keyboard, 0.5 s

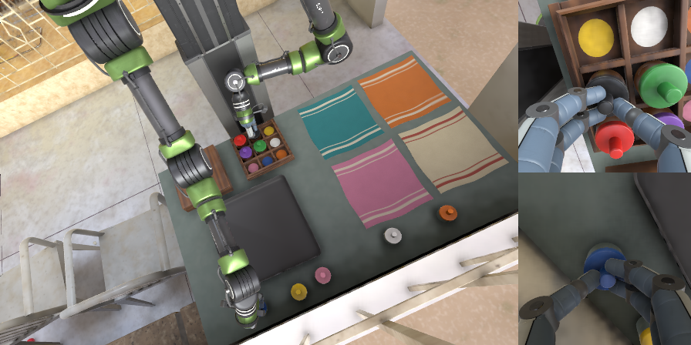R -221 1028 -34, 1 100 1, 13 -1 99, 4, tips 0 -12 145, 12 9 146, -12 10 147. L -240 1018 617, 0 100 0, 12 0 -99, 4, tips 0 15 145, 12 -8 146, -12 -5 146. Base. Camera 1081, -19 90 38, 98 20 0

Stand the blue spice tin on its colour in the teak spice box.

R> x4 L> f1 z8 thumb 0 15 4 index 0 -16 5 middle 0 -12 4
